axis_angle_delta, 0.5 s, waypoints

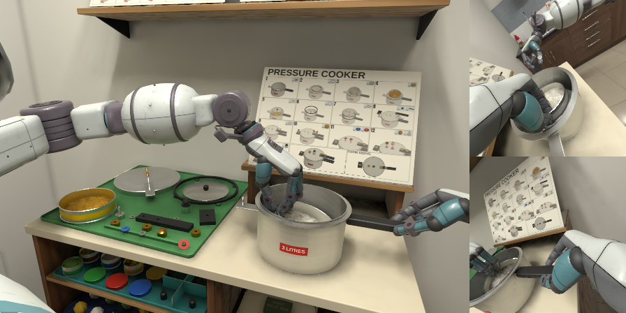R 827 -321 109, -21 80 -57, 97 26 -1, 11, tips 22 37 153, 23 80 154, 9 55 78. L 756 -64 105, 1 -1 -100, -33 94 -1, 0, tips 21 -49 151, 28 -67 154, 6 -68 154. Base. Camera 137 -352 455, 79 52 -32, 56 -83 1

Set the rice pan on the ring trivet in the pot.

right position: 0.0 0.0 -0.1; rotation: 0.00 -0.31 -0.95 0.1; gripper: 0.0; thumb: 0.3 2.9 -1.0; index: 0.5 -3.0 -1.2; middle: 0.0 0.0 0.0
left position: -0.2 0.5 -2.0; rotation: 0.94 0.33 -0.01 17.5; thumb: 0.3 -2.4 -1.0; index: 0.1 1.9 -0.8; middle: 0.1 1.1 -0.5
base: 0.0 0.0 0.0
